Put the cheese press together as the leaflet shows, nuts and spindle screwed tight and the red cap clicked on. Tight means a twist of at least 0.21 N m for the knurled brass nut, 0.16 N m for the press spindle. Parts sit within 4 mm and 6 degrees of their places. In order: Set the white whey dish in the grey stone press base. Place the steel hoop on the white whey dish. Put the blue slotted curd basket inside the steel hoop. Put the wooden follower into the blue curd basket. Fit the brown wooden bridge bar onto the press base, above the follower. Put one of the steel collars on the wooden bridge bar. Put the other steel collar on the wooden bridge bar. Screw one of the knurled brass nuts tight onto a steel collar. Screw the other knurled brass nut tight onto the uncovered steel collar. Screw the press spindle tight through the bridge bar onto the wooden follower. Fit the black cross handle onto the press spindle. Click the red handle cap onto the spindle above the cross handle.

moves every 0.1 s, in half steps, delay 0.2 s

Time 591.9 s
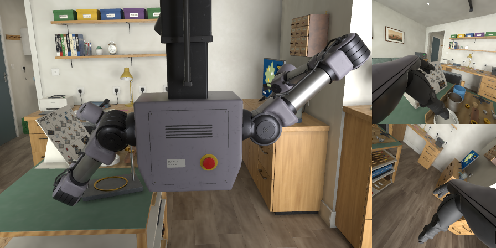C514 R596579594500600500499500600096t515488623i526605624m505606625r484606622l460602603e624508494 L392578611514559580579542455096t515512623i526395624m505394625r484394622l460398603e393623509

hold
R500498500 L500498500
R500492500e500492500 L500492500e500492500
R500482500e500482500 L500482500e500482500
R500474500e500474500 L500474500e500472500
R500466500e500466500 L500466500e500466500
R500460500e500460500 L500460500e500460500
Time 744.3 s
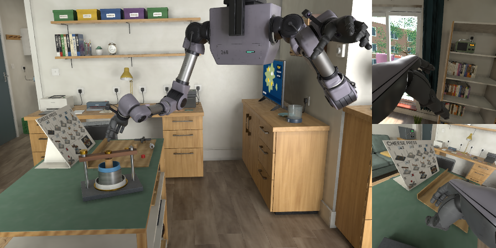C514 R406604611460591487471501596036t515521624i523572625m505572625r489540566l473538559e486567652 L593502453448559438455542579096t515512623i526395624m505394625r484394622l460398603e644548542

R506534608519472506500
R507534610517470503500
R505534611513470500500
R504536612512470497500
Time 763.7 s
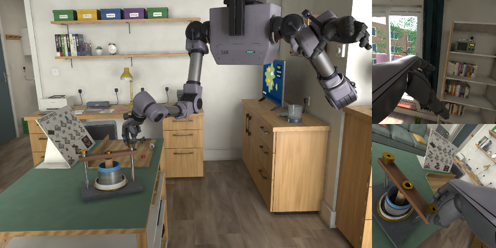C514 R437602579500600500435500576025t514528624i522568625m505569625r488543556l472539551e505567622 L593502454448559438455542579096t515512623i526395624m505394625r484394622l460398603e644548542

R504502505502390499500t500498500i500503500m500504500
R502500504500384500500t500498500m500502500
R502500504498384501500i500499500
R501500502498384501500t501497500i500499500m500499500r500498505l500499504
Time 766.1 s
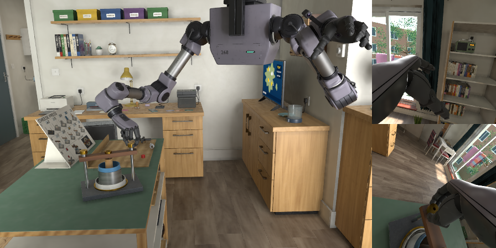C514 R437603581500600500582501443021t514530624i522566625m505567625r489540563l473538556e465555655 L593502454448559438455542579096t515512623i526395624m505394625r484394622l460398603e644547542

R502500499498618501500t504530487i499483494m500484493r500500497l500500498
R502498499498616501500t504531487i498481494m500483493r500501497l500501498
R501498497498616501500r500501497l500501498
R501498497499618503500l500501498
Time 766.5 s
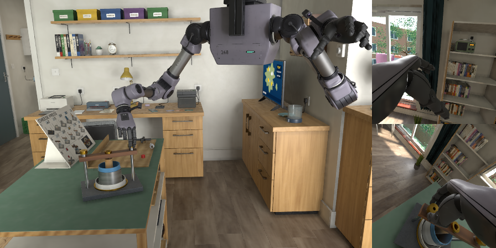C514 R438603581500600501523501403020t515531624i522566625m505567625r489540559l473538554e469555671 L593502454448559438455542579096t515512623i526395624m505394625r484394622l460398603e644547542

R499500498499618503500
R499500498499618503500t504530487i499483494m500484494r500501499l500501499
R499498498502616504500
R499500498504618503500t503529488i499484494m500486494r500502499l500501499
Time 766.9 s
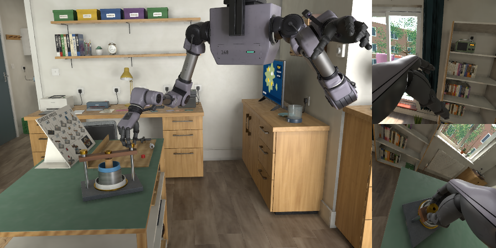C514 R438602580501600499444500417020t515530624i522566626m505567625r488541557l473539552e490565671 L593502454448559438455542579096t515512623i526395624m505394625r484394622l460398603e644548542

R497500499503618501500
R497500499503618501500t503527489i499484495m500486494
R497498499503618501500
R497498499503616501500t504529488
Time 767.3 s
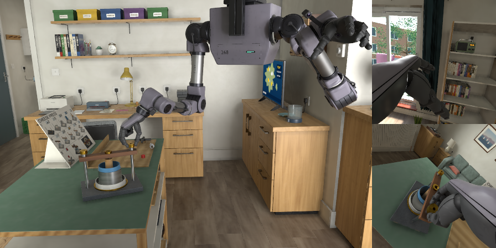C514 R438603579501600499401501486021t515530624i522566625m505567625r488543556l472540551e510572649 L593502454448559438455542578096t515512623i526395624m505394625r484394622l460398603e644548542

R496498502503616501500
R496498502503608501500
R496498502503570501500
Rt503528489
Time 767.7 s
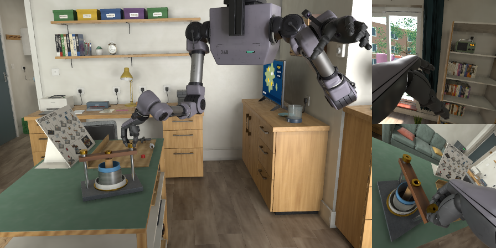C514 R438603579500600499423501563021t515530624i522566625m505567625r488543556l472540551e509569628 L593502454448559438455542578096t515512623i526395624m505394625r484394622l460398603e644548542

hold
R499498503500500500500
Ri499485495
Rt503527489m500487495
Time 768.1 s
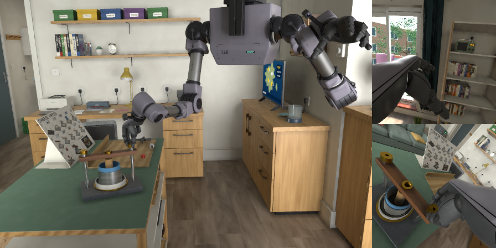C514 R437603579500600500438500578021t515530624i522565625m505566625r488543556l472540551e504567622 L593502454448559438455542578096t515512623i526395624m505394625r484394622l460398603e644548542

Rt502521493i499489497m500490497
R499498503500496500500t500507498i500496499m500496499
R499498503500494500500t500499500i500501500m500500499
R501500502500494500500m500501500
R500500500500486500500i500501500m500501500
R502500499499450498500t500501500i500501500m500501500
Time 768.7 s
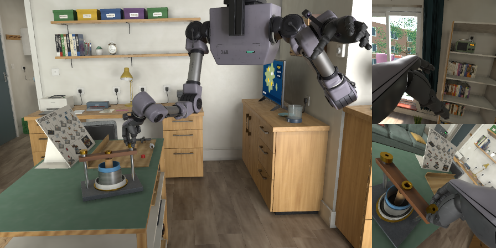C514 R437602579500600500437500578023t515528624i522566626m505567625r488543556l472540551e504567622 L593502454448559438455542579096t515512623i526395624m505394625r484394622l460398603e644548542

R503500501499410498500t500498500i500503500m500503500
R504502503500390500500t500494500i500504500m500506500r500499503l500499502
R504500503500384500500t499494500m500504500r500497506l500499504
R501500502498382501500t500497500m500501500r500497507l500499504
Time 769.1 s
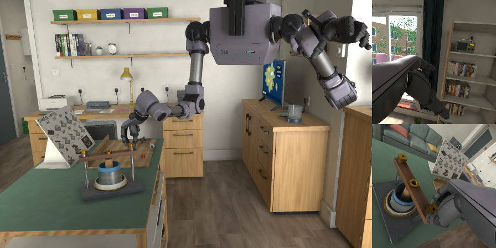C514 R438602579501600500416501554027t516527624i522568626m505569625r488543556l472540551e509569628 L593502454448559438455542579096t515512623i526395624m505394625r484394622l460398603e644548542

R502498504498382501500m500498500r500499506l500499505
R502498504498384501500t500501500r500500504l500499504
R501498502497384499500l500499504
R499498503497384499500
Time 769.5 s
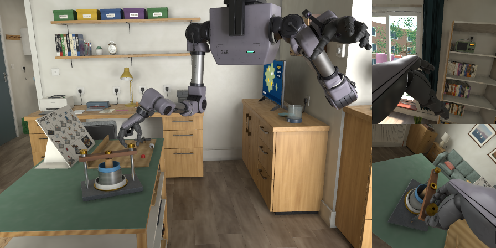C514 R438603580500600501403501476035t515522624i523571626m505572625r489540563l473539556e511572648 L593502454448559438455542579096t515512623i526395624m505394625r484394622l460398603e644547542

R499498503497384499500r500500501
R501498502496384497500
R499498503498382496500
R496498502498384496500
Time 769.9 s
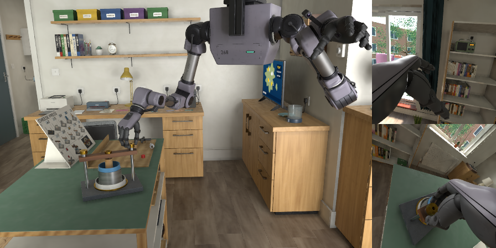C514 R438603580499600501450501413033t515522624i523571626m505571625r489540565l473538559e492566669 L593502454448559438455542579096t515512623i526395624m505394625r484394622l460398603e644548542

R496496502498382496500
R497496499498384496500
R497496499498384496500t500502500i500497500
R499498498498384496500t500505500i500498500
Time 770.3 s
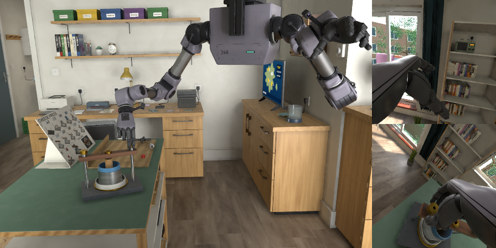C514 R438603581499600501530501405034t515522624i523571626m505571625r489540566l473538560e470555672 L593502454448559438455542579096t515512623i526395624m505394625r484394622l460398603e644548542

R499496498501390497500
R501498497501426497500t500504500
R501498497501462497500t500504500
R499500503502490499500t500504500
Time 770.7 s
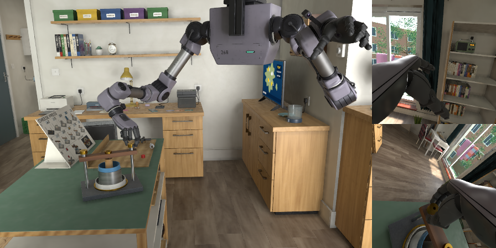C514 R437603581499600499589500454029t515526624i523570626m505571625r489540566l473538560e465556651 L593502454448559438454542578096t515512623i526395624m505394625r484394622l460398603e644548542

R500500500500508500500t500502499i500497499m500498499
R502500499501548502500t501512496i499491498m500493498r500500498l500500498
R503500501501590502500t502524491i499486496m500487496r500500497
R503500501500614500500t504532486i499483494m500485494r500500497l500500497
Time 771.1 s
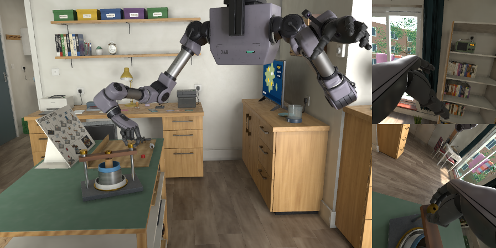C514 R437602581500600499595500467025t515529624i522569625m505571625r489540566l473538560e465556646 L593502454448559438455542578096t515512623i526395624m505394625r484394622l460398603e644548542

R503500501497618499500i499483495r500500497
R502500499498620501500i499483495m500485495r500500497l500500498
R504500498498618501500r500500497l500500498
R503500496496618502500i499482494m500485494r500501497l500500498
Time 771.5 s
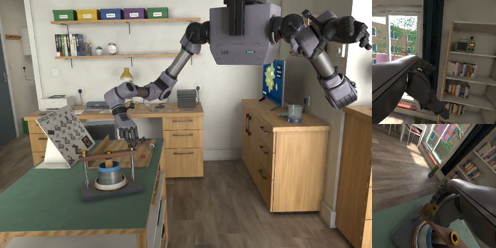C514 R438603581500600501551501414020t514532623i522567625m505568624r489540562l473538556e467554667 L593502454448559438455542579096t515512623i526395624m505394625r484394622l460398603e644547542

R501500497497618504500r500501497l500501498
R500500496499620503500
R500500496501618502500r500501498l500501498
R498498496501620502500
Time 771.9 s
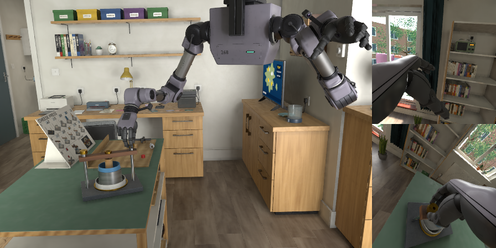C514 R438603580501600500463500407020t515532623i522567625m505568624r488541558l473538554e490565671 L593502454448559438455542579096t515512623i526395624m505394625r484394622l460398603e644548542

R496500497502618504500
R496500497504616503500m500486495r500501499l500501499
R496498497504620503500
R496498497503618501500
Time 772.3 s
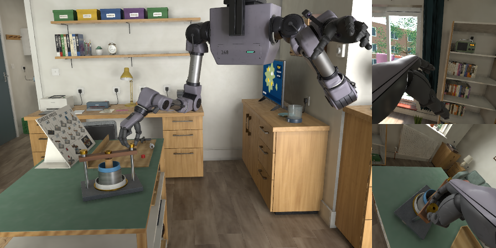C514 R438603580501600499410500455020t515531624i522567625m505567624r488542556l473539552e507571656 L593502454448559438455542578096t515512623i526395624m505394625r484394622l460398603e644548542

R496498500503616501500
R496498500503620501500
R496498502503610501500
R496498502503574501500
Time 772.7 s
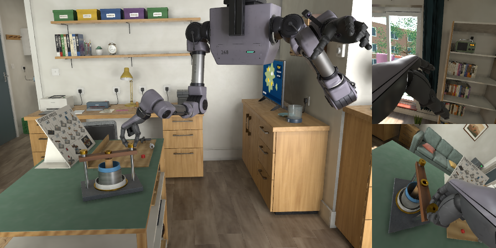C514 R438603579501600499411501545020t515531624i522566625m505567624r488543556l472540551e509569629 L593502454448559438455542578096t515512623i526395624m505394625r484394622l460398603e644548542

hold
hold
hold
Rt502517495i499492498m500493498
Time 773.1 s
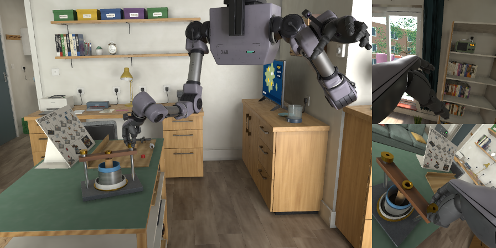C514 R438603579500600500438500578020t515531624i522566625m505567625r488543556l472540551e505567622 L593502454448559438455542578096t515512623i526395624m505394625r484394622l460398603e644548542

R499498503502496499500t500499500i500499500m500499500
R499498503500494500500i500501500m500501500
R499500503500486500500
R501500502500452500500t500501500i500501500m500501500
R503500501500412500500t500501500i500502500m500502500
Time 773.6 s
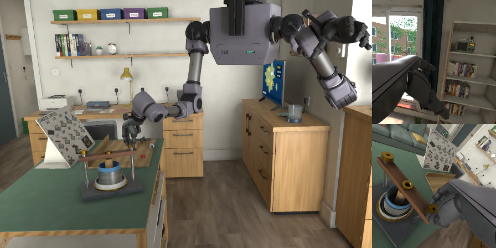C514 R437603579500600500436500577024t515528624i522567625m505568625r488543556l472540551e505567622 L593502454448559438455542579096t515512623i526395624m505394625r484394622l460398603e644548542

R504502503500390500500t500498499i500504500m500504500
R504502503500382500500m500503500
R502500504500380500500i500501500m500501500
R502498504498384501500i500499500m500498500
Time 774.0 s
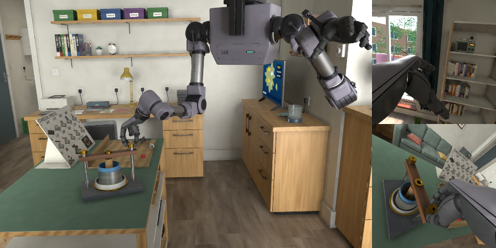C514 R438603579501600500407500537028t515527624i523570625m505571625r488543556l472540551e511570633 L593502454448559438455542579096t515512623i526395624m505394625r484394622l460398603e644548542

R501498502498384501500t500497501r500498504l500499503
R501500502497384499500m500499500r500497506l500499504
R501500502497382499500i500501500m500501500r500497507l500499505
R500498504497380499500r500499506l500499504
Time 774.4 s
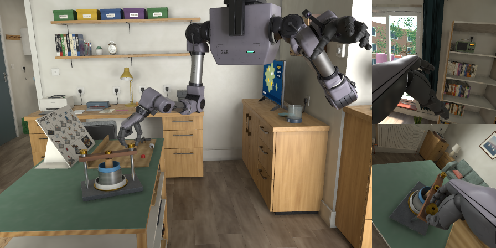C514 R438603580500600501410500457030t515525623i523570625m505570625r488542557l472539552e508571654 L593502454448559438455542579096t515512623i526395624m505394625r484394622l460398603e644547542

R499498503499382498500l500499504
R499498503498384496500
R498498501498384496500r500500501
R496496502498384496500
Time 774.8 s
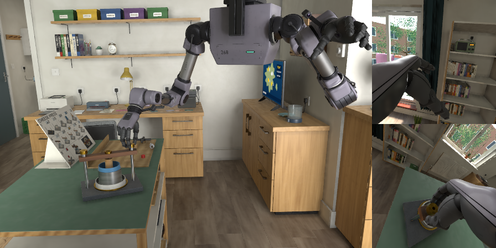C514 R438603580499600501470501405033t515523624i523571625m505571625r489540565l473538558e486563673 L593502454448559438455542579096t515512623i526395624m505394625r484394622l460398603e644548542

R497498499498382496500
R497496499498382496500t500502500m500499500
R497498499500384496500t500505500i500496500m500495500
R497498499501390497500i499492500m500492500
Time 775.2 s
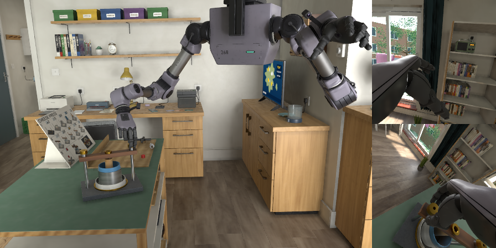C514 R437603581499600500549501413033t515523624i523571625m505571625r489540566l473538559e467555668 L593502454448559438455542579096t515512623i526395624m505394625r484394622l460398603e644548542

R499498498501422497500t500504500i500499500m500501500
R500498500502464499500t500504500i500502500
Rt500504500m500503500
R500498500502508499500t500504499i500496499m500496499
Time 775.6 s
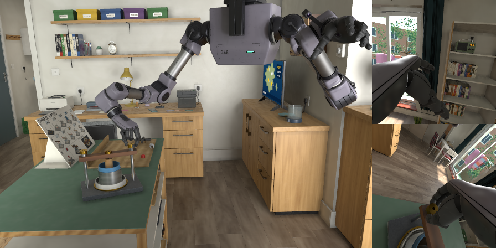C514 R437603580500600499594500465025t515527624i522568626m505568626r489540566l473538559e465556647 L593502454448559438454542578096t515512623i526395624m505394625r484394622l460398603e644548542

R502500499500548500500t502516495i499489498m500489497r500501498l500500498
R503502501500590500500t503528488i499484495m500484494r500500497
R504500503500612500500t504532486i499483495m500484494r500500497l500500497
R503500501498618501500i499483495m500484494r500500497
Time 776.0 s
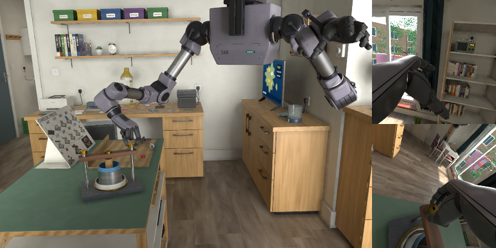C514 R437603580500600500590500457022t515530624i522568625m505568625r489540565l473538559e465556649 L593502454448559438455542579096t515512623i526395624m505394625r484394622l460398603e644548542

R504500498498618501500r500500497l500500498
R504500498498618501500r500500497l500500498
R503500496496620502500i499482495r500501497l500500498
R503500496497618504500
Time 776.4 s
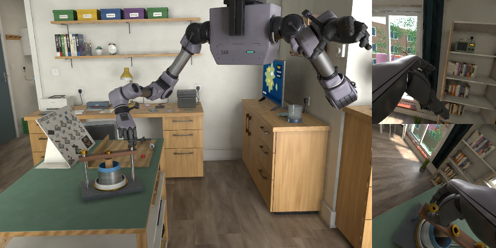C514 R438603581500600501533501406020t515532624i522567625m505568625r489540561l473538556e469555671 L593502454448559438455542579096t515512623i526395624m505394625r484394622l460398603e644547542

R501500497499618503500r500501498l500501498
R500500496501620502500
R498500496501618502500
R498500496502618504500t504530487i499484495m500486495r500501499l500501498
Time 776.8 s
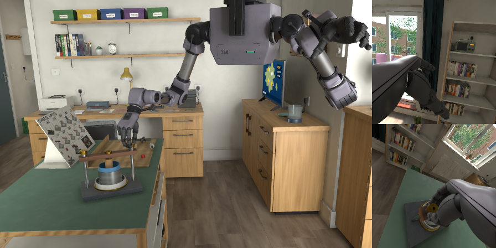C514 R438603580501600500453500412020t515531624i522567625m505567625r488541558l473538553e490565671 L593502454448559438455542579096t515512623i526395624m505394625r484394622l460398603e644548542

R498500496504616503500
R496500497503618501500
R496500497503620501500t503529488i499485495m500487495r500501499l500501500
R497500499503620501500i499486495
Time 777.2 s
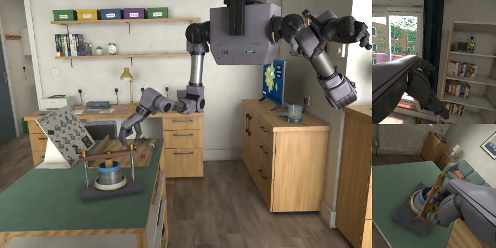C514 R438603580501600499403500475020t515531624i522566625m505567625r488542556l472539551e511572650 L593502454448559438455542578096t515512623i526395624m505394625r484394622l460398603e644548542

R496500500503618501500t504528488m500488495
R496500500503610501500
R496498502503570501500t504530487m500487495
R498498501503530501500t505532486i499485496
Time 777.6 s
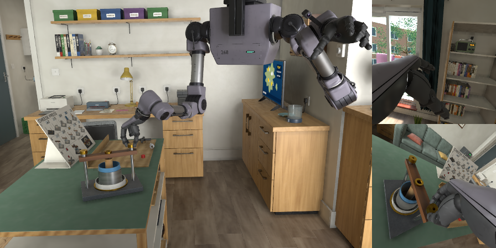C514 R438603579500600499417501555021t514530624i522566625m505567625r488543556l472540551e509569629 L593502454448559438455542578096t515512623i526395624m505394625r484394622l460398603e644548542

Rt505533485i499485495m500486494
hold
Rt504525491i499488497m500489496
R499498503502498499500t501509498i500496499m500496499
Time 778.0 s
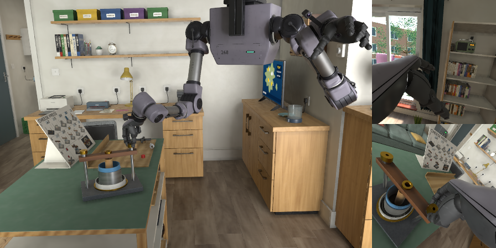C514 R438603579500600500438500578020t514531624i522566625m505567625r488543555l472540551e505567622 L593502454448559438455542579096t515512623i526395624m505394625r484394622l460398603e644548542

R499500503500496500500t500499500i500501500m500501500
R499500503500494500500
R499500503500488500500i500501500m500501500
R500500500500452500500t500501500i500501500m500501500
R503502501499412498500t500499499i500503500m500503500
